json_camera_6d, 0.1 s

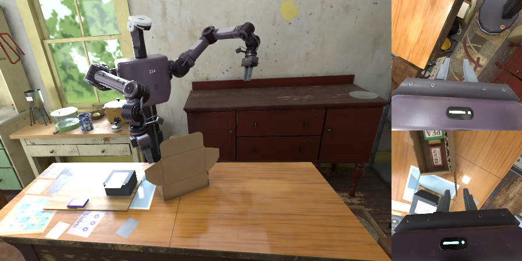R -188 113 969, 19 86 47, 43 36 -83, 28. L 300 -302 1397, -13 98 12, -31 -15 94, 28. Base. Camera 743, -7 -90 -42
{"right": {"position": [-0.188, 0.113, 0.969], "rotation": [0.884, -0.361, 0.298, 0.426, 0.357, -0.831], "gripper": 0.028}, "left": {"position": [0.300, -0.302, 1.397], "rotation": [-0.941, -0.087, -0.326, -0.311, -0.154, 0.938], "gripper": 0.028}, "base": [0.000, 0.000, 0.000]}

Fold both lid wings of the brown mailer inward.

{"right": {"position": [-0.188, 0.113, 0.969], "rotation": [0.884, -0.360, 0.298, 0.426, 0.358, -0.831], "gripper": 0.028}, "left": {"position": [0.295, -0.277, 1.399], "rotation": [-0.949, -0.202, -0.243, -0.232, -0.075, 0.970], "gripper": 0.028}, "base": [0.000, 0.000, 0.000]}
